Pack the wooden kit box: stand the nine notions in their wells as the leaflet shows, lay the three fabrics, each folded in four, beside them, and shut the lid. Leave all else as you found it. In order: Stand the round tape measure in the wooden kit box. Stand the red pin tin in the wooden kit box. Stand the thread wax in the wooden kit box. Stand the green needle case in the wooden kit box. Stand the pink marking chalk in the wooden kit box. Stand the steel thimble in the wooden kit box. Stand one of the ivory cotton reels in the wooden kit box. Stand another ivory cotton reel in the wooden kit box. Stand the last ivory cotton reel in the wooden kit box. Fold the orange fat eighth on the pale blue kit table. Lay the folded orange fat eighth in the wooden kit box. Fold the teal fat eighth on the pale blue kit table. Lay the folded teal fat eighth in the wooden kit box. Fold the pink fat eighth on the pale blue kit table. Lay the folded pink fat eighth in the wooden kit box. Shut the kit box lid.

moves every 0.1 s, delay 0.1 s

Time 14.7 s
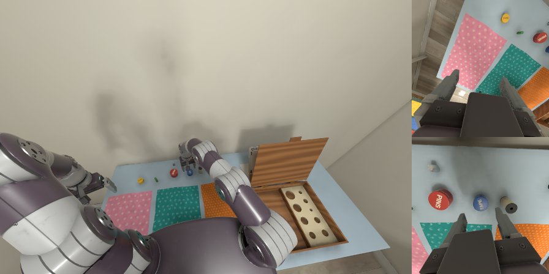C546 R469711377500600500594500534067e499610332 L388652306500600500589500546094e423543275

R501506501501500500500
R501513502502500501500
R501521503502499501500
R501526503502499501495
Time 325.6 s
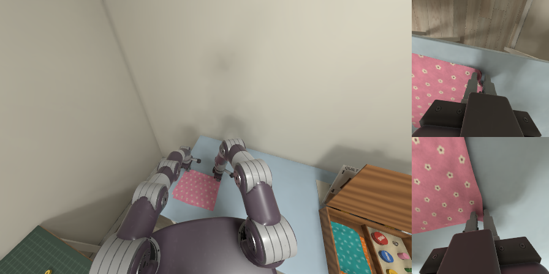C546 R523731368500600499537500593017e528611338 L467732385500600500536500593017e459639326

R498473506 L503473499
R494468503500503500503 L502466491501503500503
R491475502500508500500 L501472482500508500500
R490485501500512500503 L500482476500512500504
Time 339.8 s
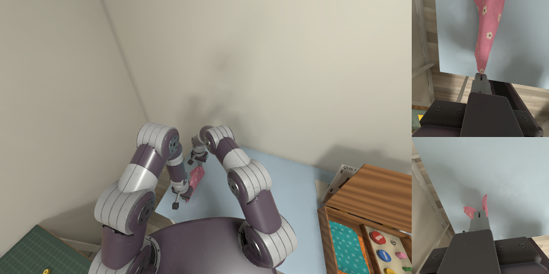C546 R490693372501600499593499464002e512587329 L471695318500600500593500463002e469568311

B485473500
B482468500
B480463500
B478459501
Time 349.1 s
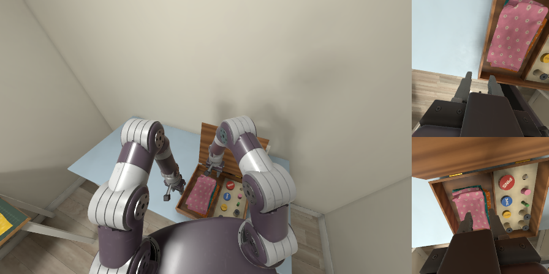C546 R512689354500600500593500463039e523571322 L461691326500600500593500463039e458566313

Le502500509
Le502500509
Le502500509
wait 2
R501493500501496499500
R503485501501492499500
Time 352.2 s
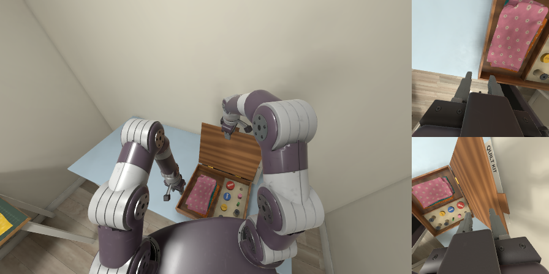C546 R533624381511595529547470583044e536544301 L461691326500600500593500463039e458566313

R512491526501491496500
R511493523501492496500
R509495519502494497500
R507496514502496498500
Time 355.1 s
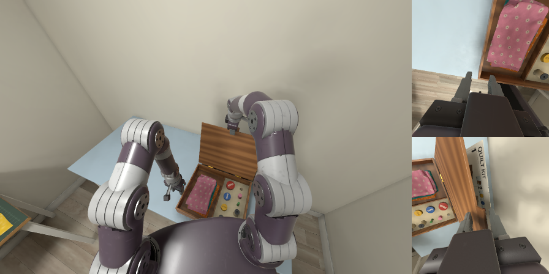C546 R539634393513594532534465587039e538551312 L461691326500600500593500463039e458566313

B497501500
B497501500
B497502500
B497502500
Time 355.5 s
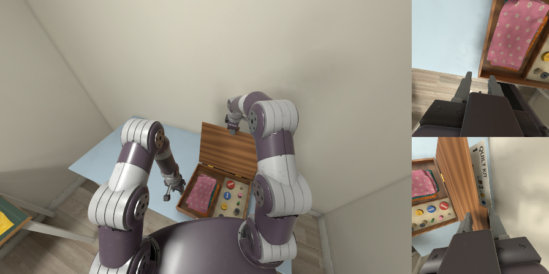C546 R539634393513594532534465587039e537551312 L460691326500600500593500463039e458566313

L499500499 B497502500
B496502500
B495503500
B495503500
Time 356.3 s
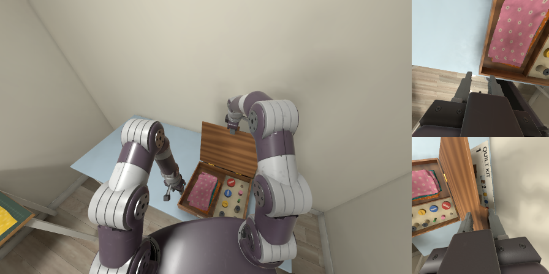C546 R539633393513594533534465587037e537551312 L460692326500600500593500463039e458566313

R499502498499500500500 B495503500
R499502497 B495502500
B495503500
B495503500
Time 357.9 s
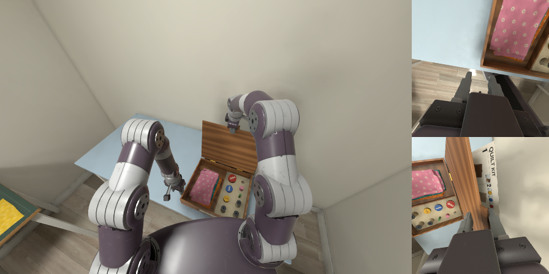C546 R539632394513593534535464587038e538550312 L460692326500600500593500463039e458566314

hold
hold
B499500500
hold
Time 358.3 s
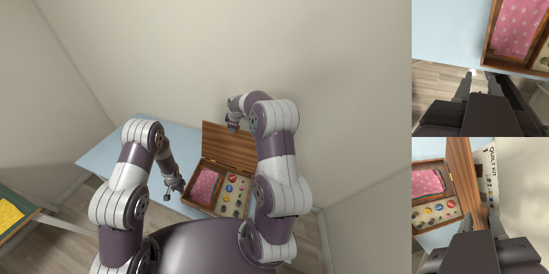C546 R539632393513593534535464587038e538550312 L460692326500600500593500463039e458566313

B493504500
B481511500
B467519499
L497498494501500500500 B457525499
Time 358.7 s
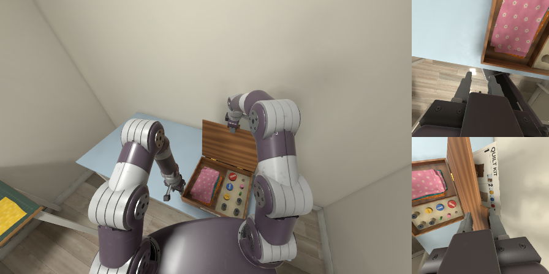C546 R538631392513593534534464587038e538549311 L460692324500600500593500463039e458566313

B452527500
L500499500 B452527500
B459523500
B471517499
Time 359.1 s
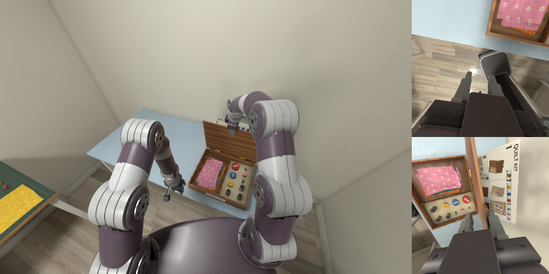C546 R539633394513594533534465587037e539551316 L461691327500600501593500463039e460566317

B485508500
hold
hold
hold
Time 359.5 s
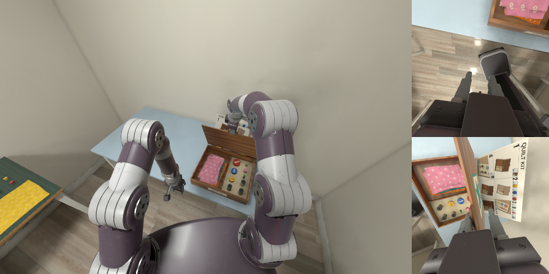C546 R539634393512594532534466587037e537551312 L460692326500600500593500463039e458566313

hold
hold
hold
hold
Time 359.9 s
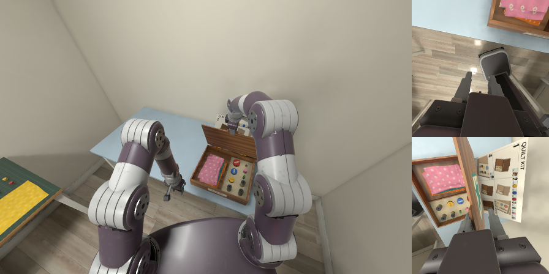C546 R539634393513594532534466587037e538551312 L461692326500600500593500463039e459566313

hold
R498503494
R495506487501500499500
R492510481503500499500
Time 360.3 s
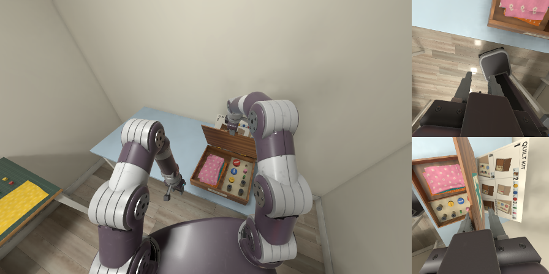C546 R538635390513594532534465587037e537550310 L460692326500600500593500463039e458566313

R490513477503500499500
R490516476503500499500
R490518477503500499500
R491520477503500499500
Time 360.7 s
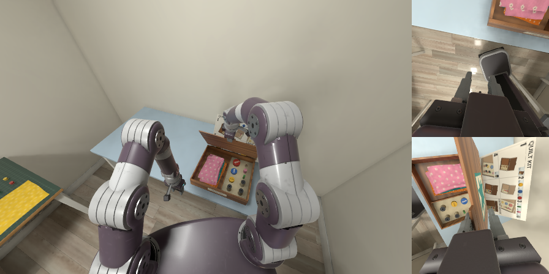C546 R534640382514592537534460585037e535548306 L461692327500600500593500463039e459566314

R491521478503500498500
R492522480503500498500
R493522481503500499500
R493522480503500499500
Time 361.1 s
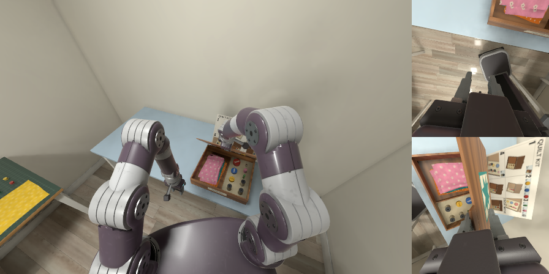C546 R530649372517590541533455583037e533549301 L461692326500600500593500463039e459566314

R493521479503500499500
R493521479503500499500
R493521480503500499500
R494522481503500499500e495514493
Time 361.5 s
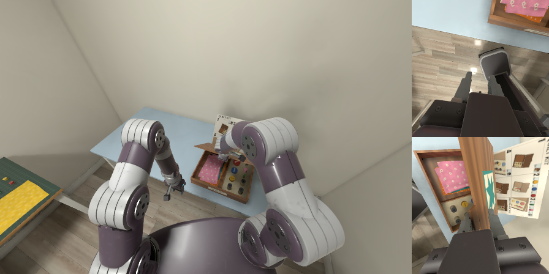C546 R527658364518587545532451581037e531555296 L461692326500600500593500463039e459566313

R494522482503499498500e494514495 Le500500500
R494524482503499498500e493515497 Le500500502
R494524483504500499500e492516499 Le500500503
R495525483503500499500e491516501 Le500500503
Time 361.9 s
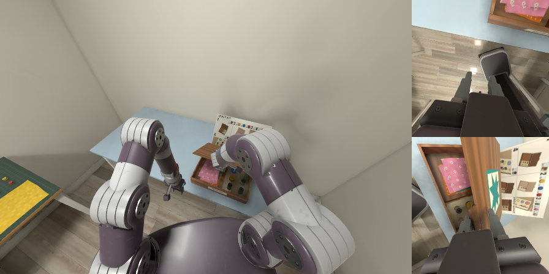C546 R524667357520584550531446578037e528560295 L461691326500600500593500463039e459565314

R496525484503500499500e490517503
R496525486503500499500e489518505 Le500500500
R496526486503500499500e487520506 Le500500501
R496526488503500499500e487522504 Le500500503
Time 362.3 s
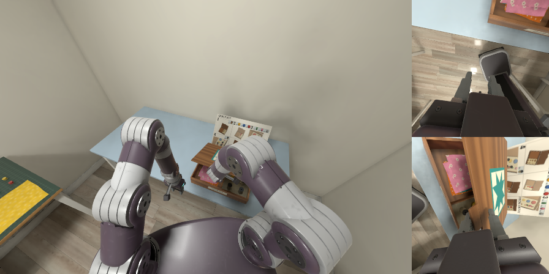C546 R521679350522581554530442575037e523568296 L461691326500600500593500463039e459565314

R497526489503500499500
R498527489504500498500e486525505
R498526490504500498500
R498523491e484521509
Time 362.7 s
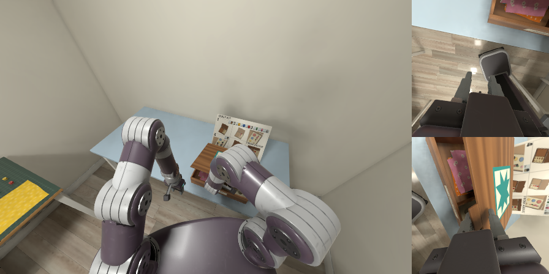C546 R520690347524578558529437572037e518578298 L461691326500600500593500463039e459565314

R498518493502499500500e487517508
R499516494502499500500
R499517494502500499500e488518505
R499516494502500499500
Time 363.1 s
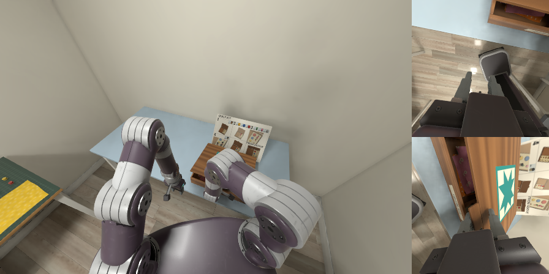C546 R519698344524576560528435570037e512586301 L461691326500600500593500463039e459565314

R499516494502500499500
R499515495502500499500
R499513496502500499500
R499510496e491513504
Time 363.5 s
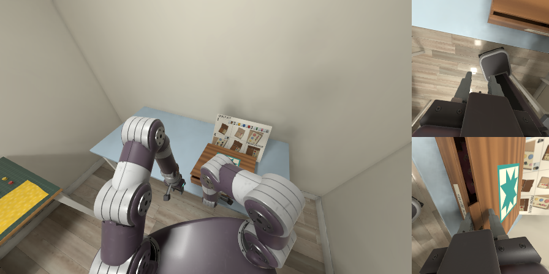C546 R519704343526574562527433569037e509594301 L461691326500600500593500463039e459565314

R500507497501499500500e492509505
R500504498
hold
hold
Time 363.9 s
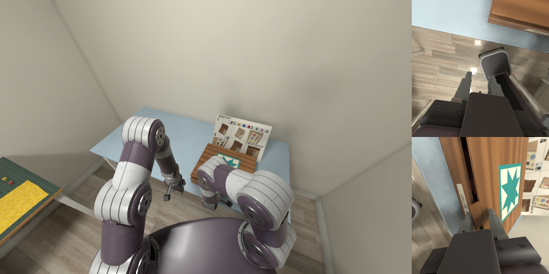C546 R518707342525573563527432568037e507596302 L461691326500600500593500463039e459565314

hold
R501501500501500500500
R501504501
R501506501502500499500
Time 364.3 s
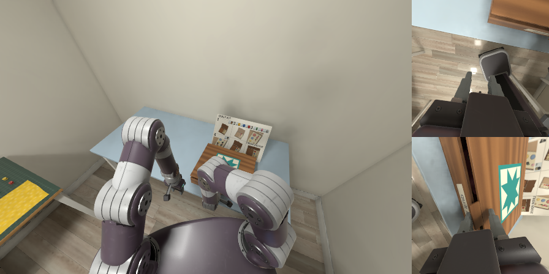C546 R519708343525573564527431568037e507597302 L461691326500600500593500463039e459565315

R501507502
R501508502502500499500
R501507502
R501506501501500500500
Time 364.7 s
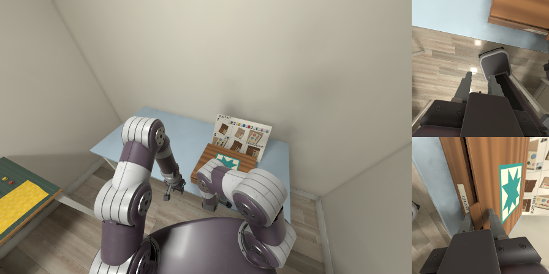C546 R519711343526571565526430566037e506602303 L461691326500600500593500463039e459565314

R500505501501500500500
R501505500
R500505500
R500504500
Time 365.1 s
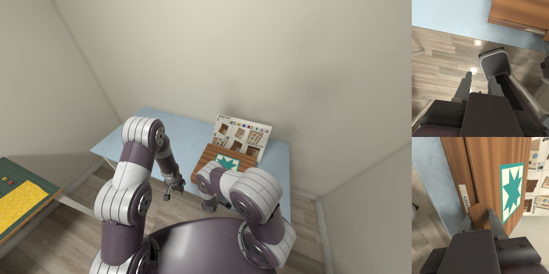C546 R519714343526571566526429566037e505605303 L461691326500600500593500463039e459565314

R500502500
hold
hold
R501500499
R501500499500500500529 L500499499500500500513
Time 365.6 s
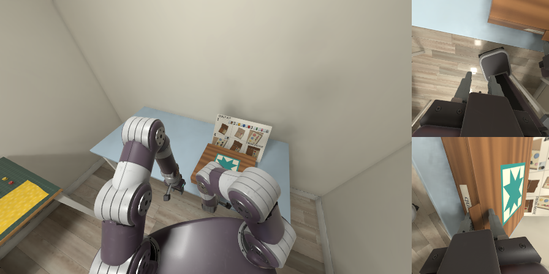C546 R519715343526571566526429566037e505605303 L461691326500600500593500463044e459565314

hold
hold
hold
R500498498 L501499499500500500514
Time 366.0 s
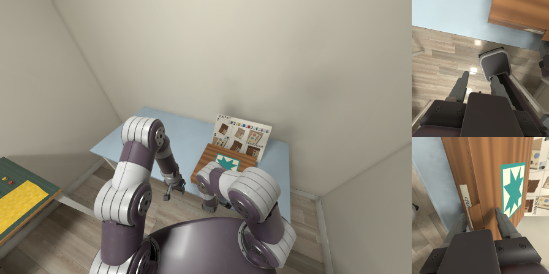C546 R519715343526571566526429566066e505605303 L461691326500600500593500463065e459565314

R499496496
R498493493 L500499499500500500514
R496489489
R495486486 L500499499500500500514
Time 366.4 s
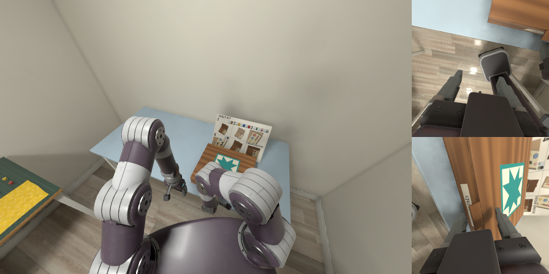C546 R518712341526571566526429566066e504603301 L461691326500600500593500463080e459565314

R495484486
R497482486499500500509
R500476486493500503500
R503471486487500505508
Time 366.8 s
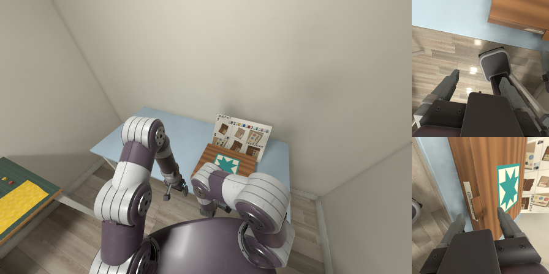C546 R517703334524576561528434570083e504594296 L461691326500600500593500463094e459565314

R506467486485501506500
R507467486485501506507
R506469487485501506500
R505472489487500505504
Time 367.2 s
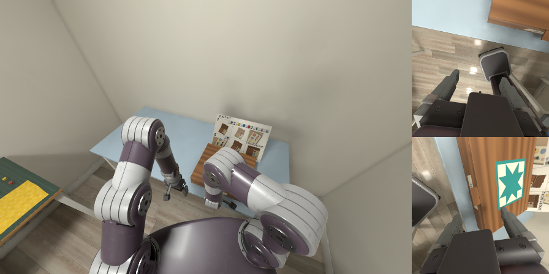C546 R519690329516588544533453582094e515573295 L460691326500600500593500463094e458565314

R504477491489500504500
R503482493492500503500
R502490496495501501500
hold
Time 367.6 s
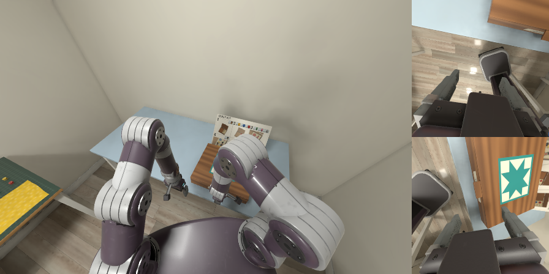C546 R520684327513593535534462586094e520563295 L460691326500600500593500463094e458565314

hold
R500499499
hold
hold
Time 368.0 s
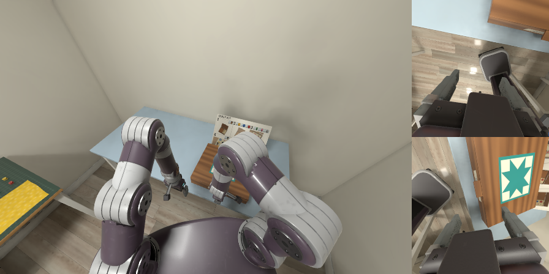C546 R520684327514593535534463586094e520563295 L461691326500600500593500463094e459565314

hold
hold
hold
hold
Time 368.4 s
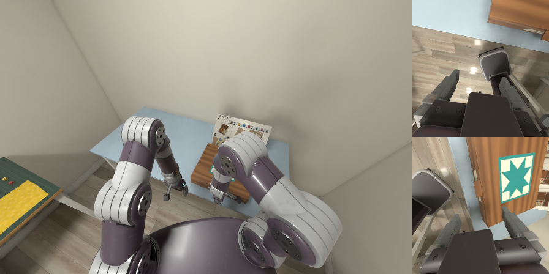C546 R520684327514593535534463586094e520563296 L461691326500600500593500463094e459565314

hold
hold
hold
hold
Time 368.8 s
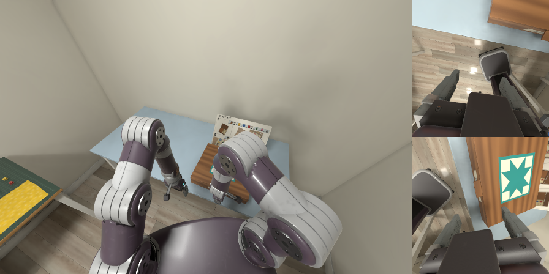C546 R520684327514593535534463586094e520563296 L461691326500600500593500463094e459565314

done
